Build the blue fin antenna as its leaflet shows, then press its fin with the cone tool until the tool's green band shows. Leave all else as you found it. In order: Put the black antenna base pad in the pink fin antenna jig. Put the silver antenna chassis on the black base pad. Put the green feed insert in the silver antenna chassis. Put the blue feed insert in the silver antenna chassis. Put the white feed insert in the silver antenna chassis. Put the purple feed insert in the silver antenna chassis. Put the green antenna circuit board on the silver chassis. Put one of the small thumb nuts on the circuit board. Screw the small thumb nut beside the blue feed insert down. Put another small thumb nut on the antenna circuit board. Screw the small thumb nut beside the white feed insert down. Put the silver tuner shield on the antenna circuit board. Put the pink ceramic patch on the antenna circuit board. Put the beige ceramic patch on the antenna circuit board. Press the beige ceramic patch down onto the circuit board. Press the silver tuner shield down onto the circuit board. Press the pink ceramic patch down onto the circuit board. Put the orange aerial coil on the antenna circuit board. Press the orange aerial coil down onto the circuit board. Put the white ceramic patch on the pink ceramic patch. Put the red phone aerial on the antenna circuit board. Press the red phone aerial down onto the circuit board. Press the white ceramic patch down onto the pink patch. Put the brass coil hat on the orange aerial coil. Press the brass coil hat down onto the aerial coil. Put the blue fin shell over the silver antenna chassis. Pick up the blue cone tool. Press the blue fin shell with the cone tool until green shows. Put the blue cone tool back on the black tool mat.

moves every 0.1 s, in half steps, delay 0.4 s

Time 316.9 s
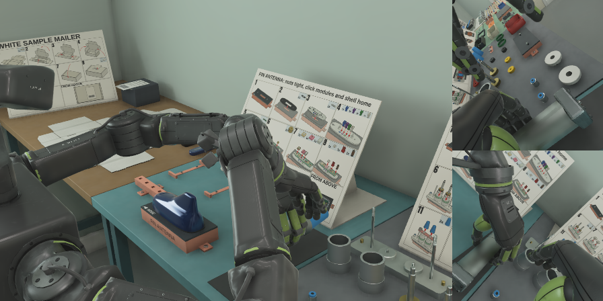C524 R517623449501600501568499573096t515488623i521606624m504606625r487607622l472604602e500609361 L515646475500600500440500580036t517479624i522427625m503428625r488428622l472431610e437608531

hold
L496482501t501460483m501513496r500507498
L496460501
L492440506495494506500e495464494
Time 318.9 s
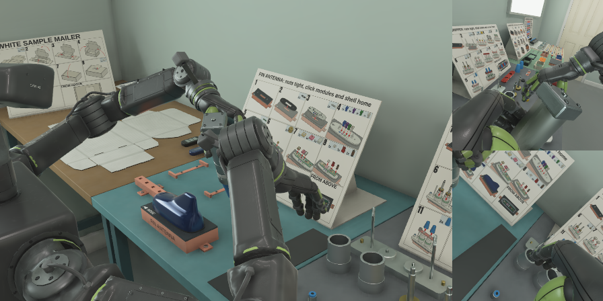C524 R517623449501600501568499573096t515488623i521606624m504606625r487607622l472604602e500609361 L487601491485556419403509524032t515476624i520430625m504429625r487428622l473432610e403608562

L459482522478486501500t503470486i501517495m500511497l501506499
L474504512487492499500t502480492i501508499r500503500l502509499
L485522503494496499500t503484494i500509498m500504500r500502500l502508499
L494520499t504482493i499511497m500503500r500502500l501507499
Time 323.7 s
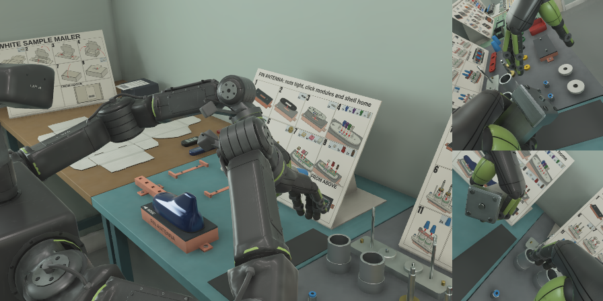C524 R517623449501600501568499573096t515488623i521606624m504606625r487607622l472604602e500609361 L510632483489599493430497572000t515458620i519446622m504448621r488446619l472440608e433601534

L499540488507508490500
L497520500
L496504501500500497500
hold
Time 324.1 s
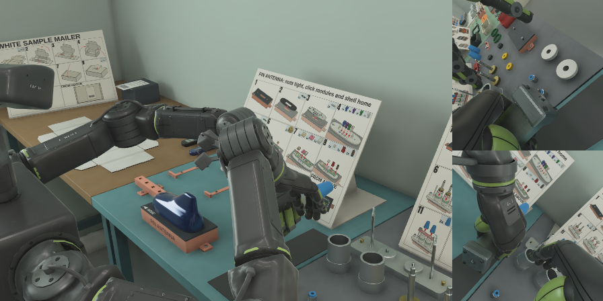C524 R517623449501600501568499573096t515488623i521606624m504606625r487607622l472604602e500609361 L514646474507598516442491581000t515458620i519446622m504448621r488447619l472440608e437603529

hold
L500504503492492506500
L500516507485484513500e504516499
L500522507488486511500e503516500
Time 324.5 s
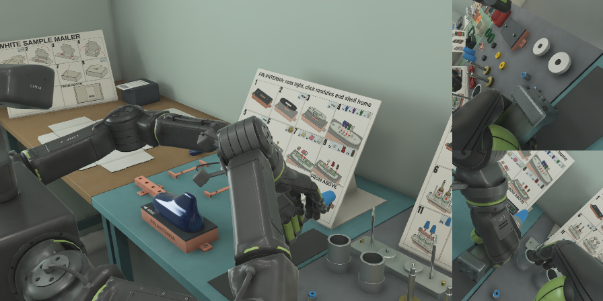C524 R517623449501600501568499573096t515488623i521606624m504606625r487607622l472604602e500609361 L514650474510598517443492581000t515458620i519446622m504448621r488447619l472440608e436605530

L500518503t500479492l503506498e502508499
L497512500
L496506498
Lt500478490i501510497l502505499
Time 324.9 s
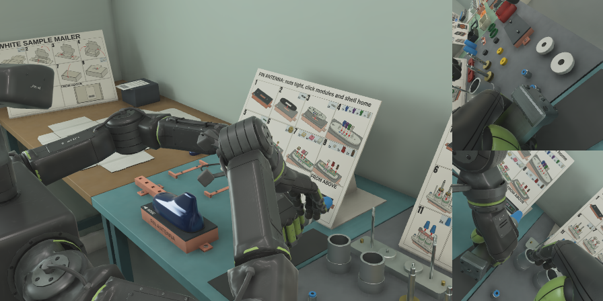C524 R517623449501600501568499573096t515488623i521606624m504606625r487607622l472604602e500609361 L515653475502599510437494577000t515458620i519446622m504448621r488447619l472440608e437608530

hold
hold
L498498501t500489496i500506498l501503499
Lt500501500i499501499l500501500
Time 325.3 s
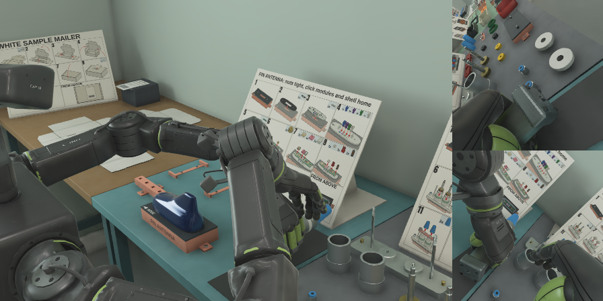C524 R517623449501600501568499573096t515488623i521606624m504606625r487607622l472604602e500609361 L515656475502600510436494577000t515459621i519446622m504448621r488447619l473440608e437609531

Lt500502500i499498500m500498500r500498500l500499500
Lt500503500i499496500m500495500r500495500l499497500
Lt499507501i500491502m500490502r500490501l499493500
Lt499510502i501487502m500488503r500489502l499493500
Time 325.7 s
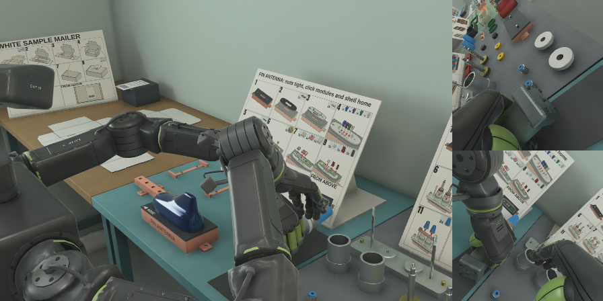C524 R517623449501600501568499573096t515488623i521606624m504606625r487607622l472604602e500609361 L515657475502600510436494577000t515460621i520445622m504448621r488447619l473438608e437609531

L496494501500500500500t499511503i501486503m500490504r500489502l500493500
Lt500509502i502488502m500493502r500493501l501495501
Lt500506501i502492501m500497501r499496500l501499501
Li501498500m500499500
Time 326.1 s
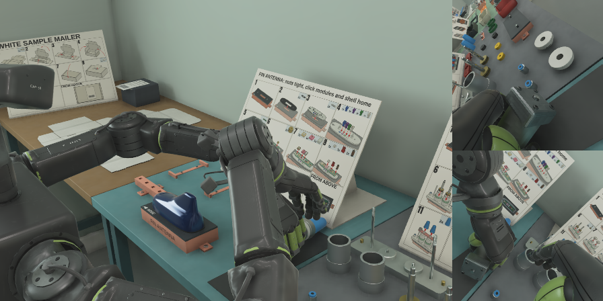C524 R517623449501600501568499573096t515488623i521606624m504606625r487607622l472604602e500609361 L515657475502599510437494577017t515470623i520436624m504439623r488437621l472431609e437609531

L497488500t500499500i500504500r499500500
L497472500t500498500r500501500
L497450500i499505500
L497426500t500491498i500502499m500503499r501504500l500504500
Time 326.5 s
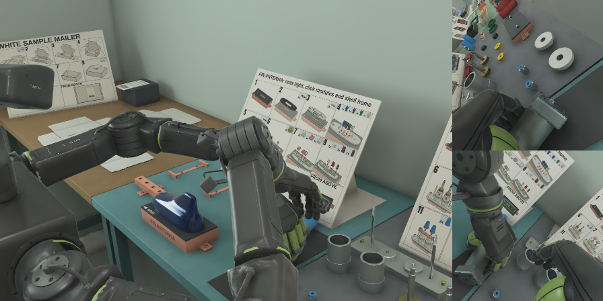C524 R517623449501600501568499573096t515488623i521606624m504606625r487607622l472604602e500609361 L515656475502600510436494577037t515479625i522424626m504431625r487430622l473428609e437609531

L496412498t501480496i500507498m500506498
L494408499t502470492i500512497m500509497r500503500e497454482
L496418501t503463487i499517496m500513496r500505498e499458481
L497432500t502464487i499517496m500514495r500506498e499466481
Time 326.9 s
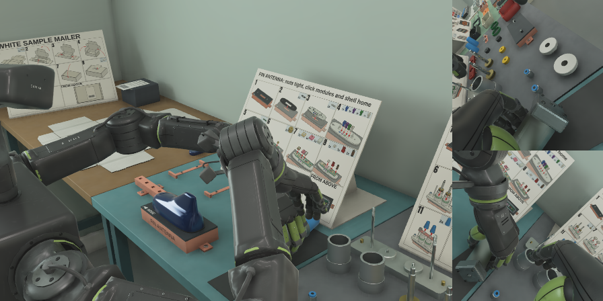C524 R517623449501600501568499573096t515488623i521606624m504606625r487607622l472604602e500609361 L515647475502600510436494577039t515481625i521427626m504429626r487431622l473429610e437605530

L497456500t501466488m501515495e499480486
L497478500t500469489i500516496e499490491
L497492502t499471491i500514497m501514496r501505499
Lt498475492i499512497m500511496r501504499
